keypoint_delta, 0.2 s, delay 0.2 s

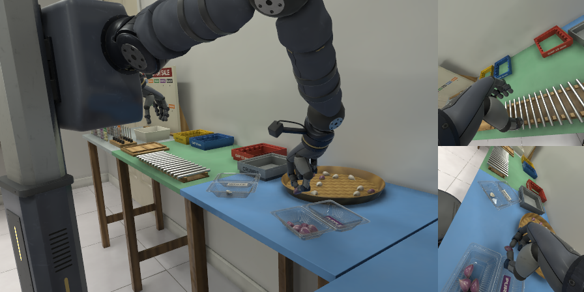R 178 295 775, 1 100 -4, -19 4 98, 2, tips 17 34 107, 19 56 108, 7 45 65, -10 42 58, -22 41 53. L -245 168 1283, 0 100 0, -65 0 -76, 60, tips 15 -10 124, 21 -84 125, 4 -84 125, -12 -85 122, -27 -87 109. Camera 352, -1 22 98, 100 5 0

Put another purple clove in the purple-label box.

R492528433499501513496500504t500505498i500495498m500500499r499501498l500500499 L500500500500499500500499500t500500500i500500500m500500500r500500500
